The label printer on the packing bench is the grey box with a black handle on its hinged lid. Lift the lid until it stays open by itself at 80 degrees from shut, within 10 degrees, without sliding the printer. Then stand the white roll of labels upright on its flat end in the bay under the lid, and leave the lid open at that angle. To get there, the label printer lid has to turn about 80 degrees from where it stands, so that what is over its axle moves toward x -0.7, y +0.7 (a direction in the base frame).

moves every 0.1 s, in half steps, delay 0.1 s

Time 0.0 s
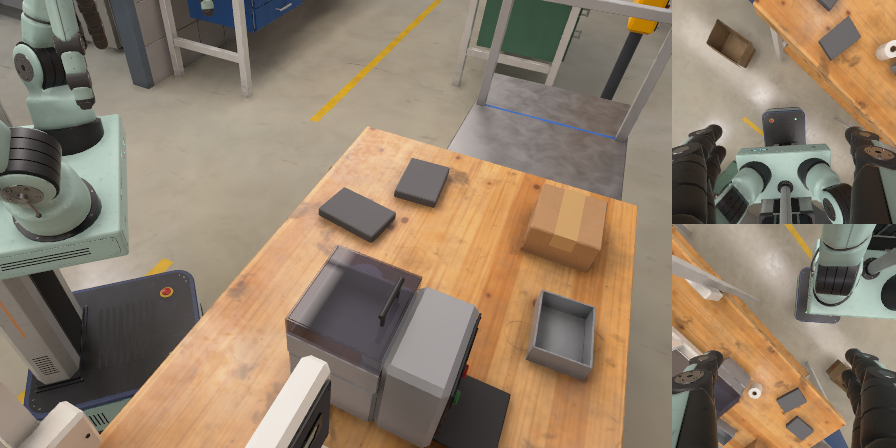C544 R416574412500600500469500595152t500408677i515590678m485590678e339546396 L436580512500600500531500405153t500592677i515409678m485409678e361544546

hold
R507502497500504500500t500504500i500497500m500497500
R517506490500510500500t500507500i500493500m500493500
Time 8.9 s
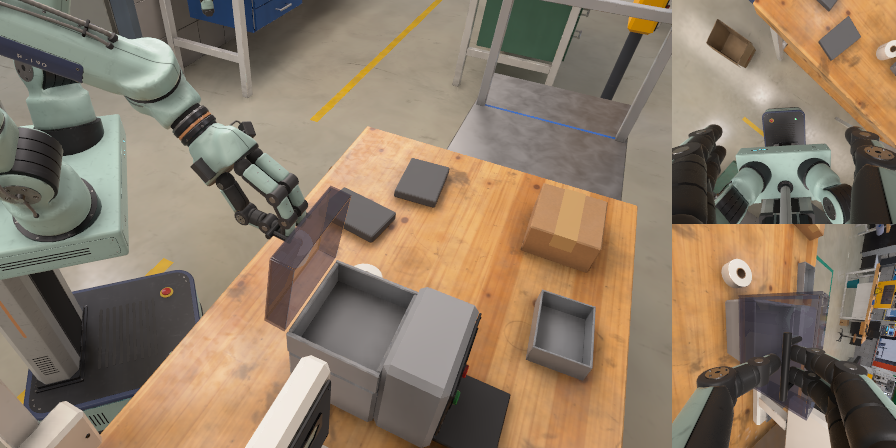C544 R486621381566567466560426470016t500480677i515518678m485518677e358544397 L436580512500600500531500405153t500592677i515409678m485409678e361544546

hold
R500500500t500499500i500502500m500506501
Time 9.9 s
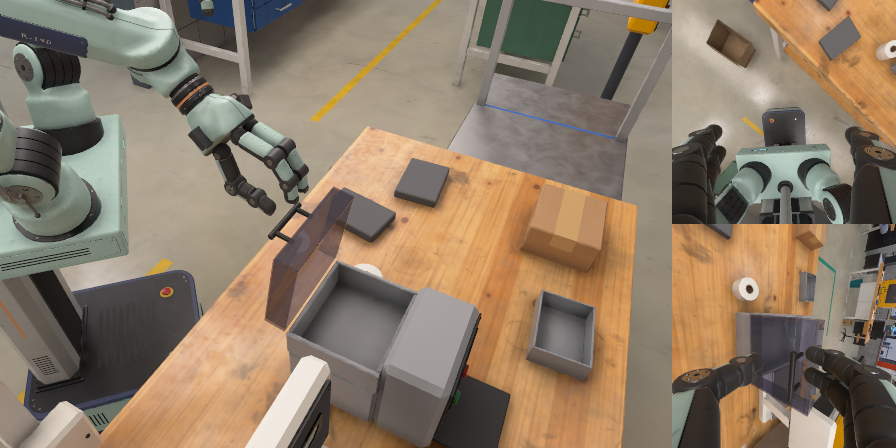C544 R485617397563570466562429466060t500458677i515540678m485541678e362543398 L436580512500600500531500405153t500592677i515409678m485409678e361544546

R550542587509510520500t500488500i500512500m500512500
R560560570512514523500t500488500i500512500m500512500
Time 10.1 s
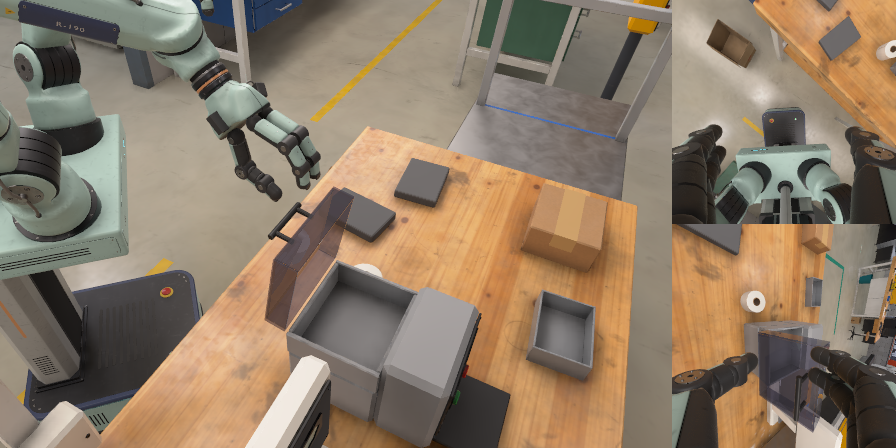C544 R489620407557575466565434462074t500451677i515547678m485547678e373543402 L436580512500600500531500405153t500592677i515409678m485409678e361544546

R566576545514516527500t500491500i500509500m500510500
R568584524515516528500i500506500m500506500
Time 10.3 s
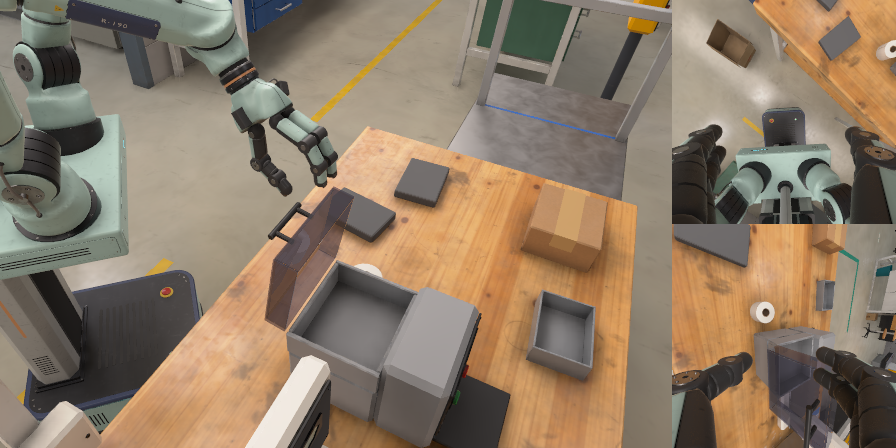C544 R495627414548581467568442456088t500444677i515554678m485554678e387545406 L436580512500600500531500405153t500592677i515409678m485409678e361544546

R569590507515516528500
R567592498514516527500
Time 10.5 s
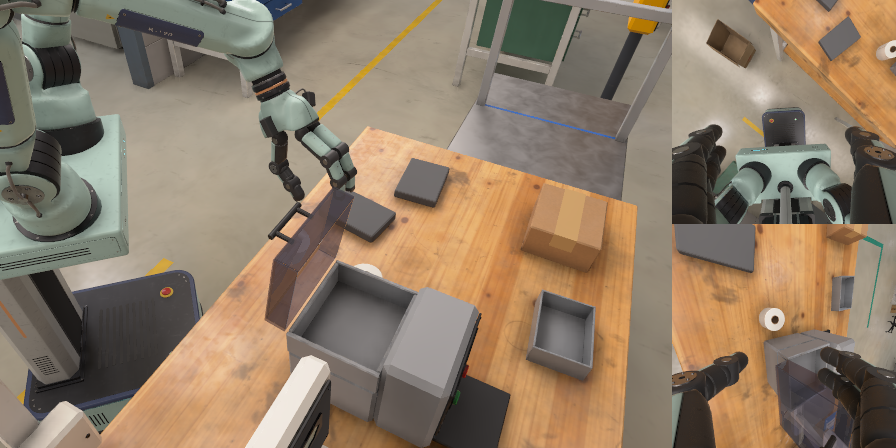C544 R502637416536588468571452448095t500441677i515558678m485558678e401549410 L436580512500600500531500405153t500592677i515409678m485409678e361544546

R564592491514516527500
R563588489515514524500
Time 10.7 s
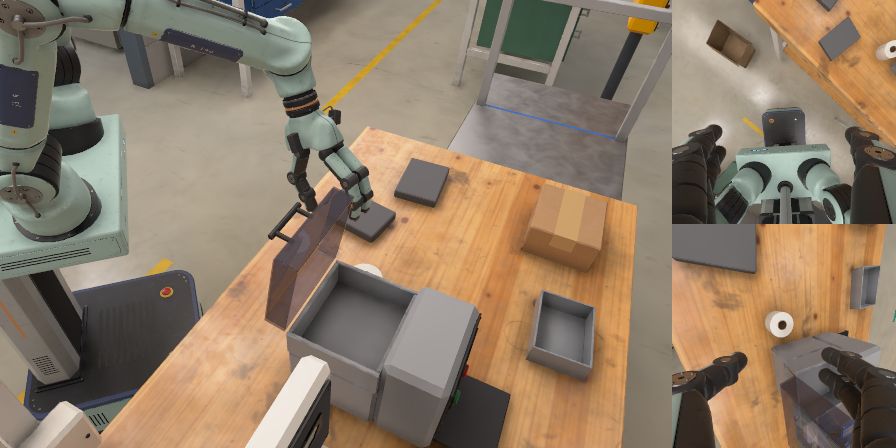C544 R509647416525592471572462442096t500440677i515558678m485558678e414555412 L436580512500600500531500405153t500592677i515409678m485409678e361544546

R562584486515514524500
R557582485512514523500
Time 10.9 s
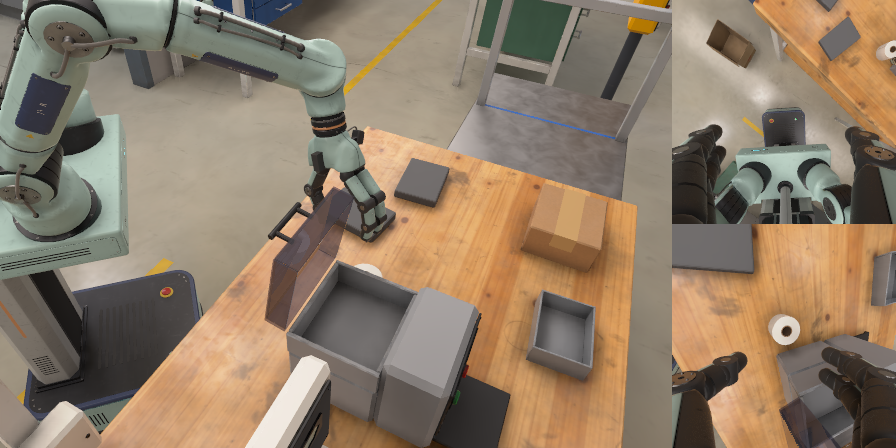C544 R515656415515596475572473436096t500440677i515558678m485558678e425564414 L436580512500600500531500405153t500592677i515409678m485409678e361544546

R544570487509510516500
R526552490506506508500
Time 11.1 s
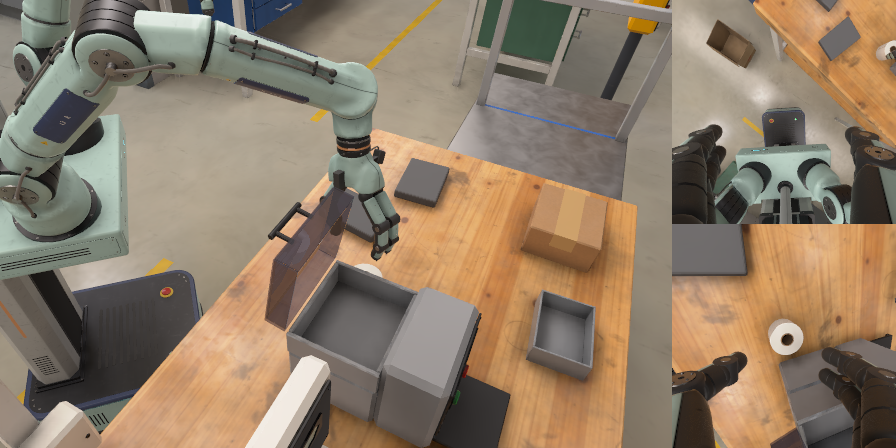C544 R521665413505598479570482431096t500440677i515558678m485558678e434573415 L436580512500600500531500405153t500592677i515409678m485409678e361544546

R510528493
R503510497500500500500
